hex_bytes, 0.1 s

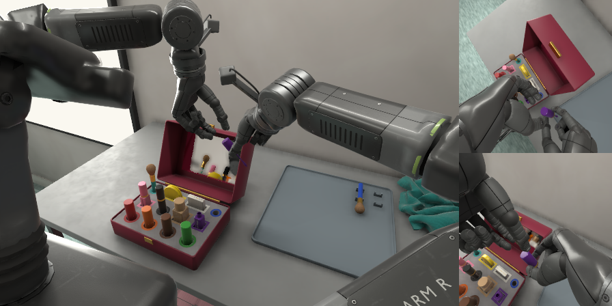R 12 324 536, -46 89 9, 21 1 98, 7, tips 16 31 124, 16 61 126, 7 44 66, -10 42 59, -22 40 54. L -29 279 546, 60 79 -13, 69 -59 -41, 32, tips 15 -23 124, 24 -70 125, 7 -70 126, -10 -40 66, -21 -39 60. Base. Camera 559, 0 53 85, 100 0 0

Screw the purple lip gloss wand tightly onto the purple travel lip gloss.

800800800800800800FFF8008008008008008008008008008008008008008008008018008447F57D7803AB8800800800800800800800800800800800800800800800800800800
